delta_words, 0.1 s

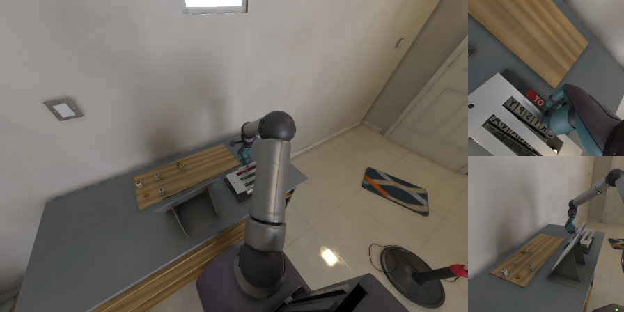R 74 688 624, 31 83 -46, -48 56 68, 1, tips 15 37 124, 20 54 125, 5 53 126, -11 48 120, -28 51 109. Base. Head -31 44. Camera 1519, 0 70 71, 100 0 0

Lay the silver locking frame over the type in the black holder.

R down 4 tipaway 0 close 1t499538478i499478489m500490494r501495497l500500500 B500500500
